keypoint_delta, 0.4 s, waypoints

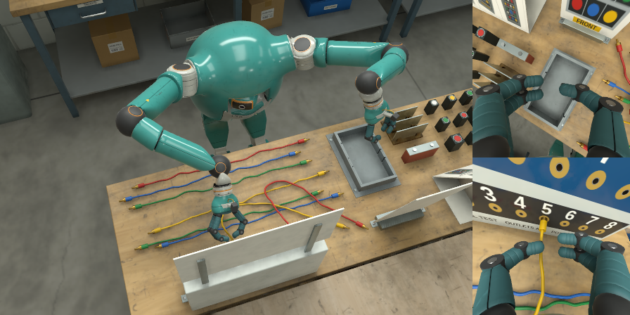R -15 1391 500, 14 59 -79, -87 -30 -38, 19, tips 0 -19 129, 12 17 131, -12 18 131. L 492 1296 828, 40 89 -24, -72 15 -68, 22, tips 0 20 130, 12 -19 131, -12 -19 131. Base. Camera 2390, 0 87 50, 100 0 0

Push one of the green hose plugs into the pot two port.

R445498496414495485416498517t500500500i500500500m500500500 L500501500497500497503499503t500500500i500499500m500499500 B500500500
